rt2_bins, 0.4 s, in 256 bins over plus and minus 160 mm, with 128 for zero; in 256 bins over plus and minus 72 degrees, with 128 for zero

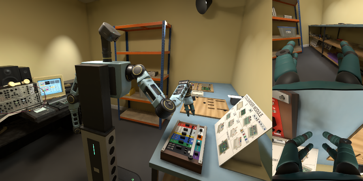R 283 -546 944, 6 -25 -97, 96 29 -1, 25, tips 19 -21 131, 19 21 131, -19 21 131, -19 -20 131. L 205 260 733, 83 -54 10, -55 -84 4, 112, tips 19 66 131, 19 -66 131, -19 -66 131, -19 66 131. Base. Camera -730 -601 1401, 86 42 -28, 44 -90 -2

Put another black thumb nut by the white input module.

0 218 131 116 128 129 141 199 128 128 128 128 128 128 128 128 128 128 128 128 128 128 128 128 128 128 0 128 128 128 128 128 128 128 128 128 128 128 128 128 128 128
